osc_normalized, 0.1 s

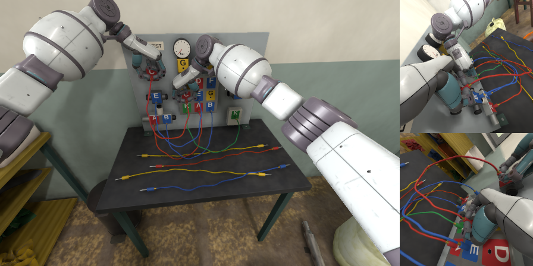R 950 31 205, 22 -7 -97, -1 100 -7, 0, tips 24 42 133, 28 70 136, 9 56 79. L 940 167 318, 18 2 -98, -12 99 0, 0, tips 27 -43 134, 28 -71 136, 9 -56 79. Base. Head -3 38. Camera 255 -4 557, 79 -3 -62, -4 -100 0

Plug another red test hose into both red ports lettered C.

[0.000, 0.000, 0.000, 0.000, 0.000, 0.000, 0.97, 0.000, 0.000, 0.000, 0.000, 0.000, 0.000, 0.000, 0.000, 0.000, 0.000, 0.000, 0.000, 0.000, 0.000, 0.000, 0.99, 0.000, 0.000, 0.000, 0.000, 0.000, 0.000, 0.000, 0.000, 0.000, 0.000, 0.000, 0.000, 0.000, 0.000]
